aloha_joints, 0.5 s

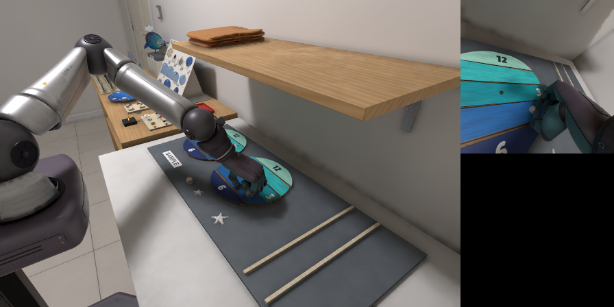R joints -51 74 -72 115 -74 -35 143, 531 -79 29, 0 0 -100, 78 -63 0, 0, tips 18 37 106, 19 55 107, 6 44 74, -10 40 66, -21 39 59. Torso joints 639. Base. Camera 224 -547 492, 41 75 -52, 86 -50 -4
[-0.884, 1.285, -1.256, 2.015, -1.293, -0.602, 2.488, 0.00, 0.018, 0.037, 0.106, 0.019, 0.055, 0.107, 0.006, 0.044, 0.074, -0.010, 0.040, 0.066, -0.021, 0.039, 0.059, 0.639, 0.000, 0.000, 0.000]

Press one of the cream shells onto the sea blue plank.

[-0.876, 1.306, -1.234, 2.009, -1.255, -0.595, 2.469, 0.00, 0.018, 0.037, 0.107, 0.019, 0.057, 0.108, 0.006, 0.044, 0.074, -0.010, 0.040, 0.067, -0.021, 0.039, 0.060, 0.639, 0.000, 0.000, 0.000]
